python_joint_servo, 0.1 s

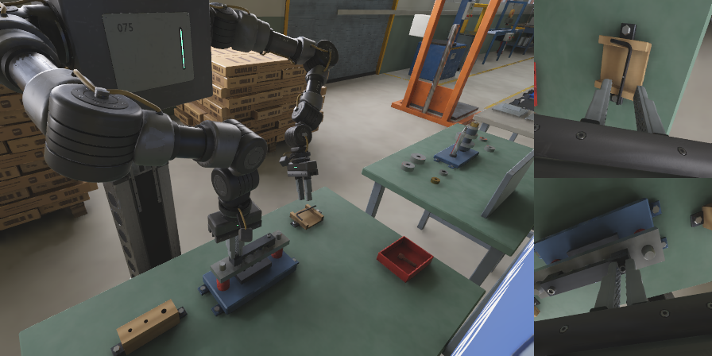R joints 84 7 -109 93 -71 -7 12, 476 -61 131, 0 0 -100, -29 -96 0, 9. L joints 65 62 -119 117 -9 -35 -172, 426 318 63, 45 -25 -86, -84 22 -50, 30. Torso joints 883. Base. Camera 828 -402 670, -52 65 -55, 75 66 6
right.servo_j([1.460, 0.128, -1.899, 1.616, -1.231, -0.125, 0.213])
right.gripper.move(0.009)
left.servo_j([1.136, 1.085, -2.080, 2.037, -0.157, -0.604, -3.005])
left.gripper.move(0.030)
torso.move(0.883)
base.move(0.000, 0.000, 0.000)

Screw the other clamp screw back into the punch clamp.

right.servo_j([1.452, 0.133, -1.885, 1.610, -1.242, -0.130, 0.805])
right.gripper.move(0.000)
left.servo_j([1.137, 1.084, -2.079, 2.036, -0.159, -0.603, -3.003])
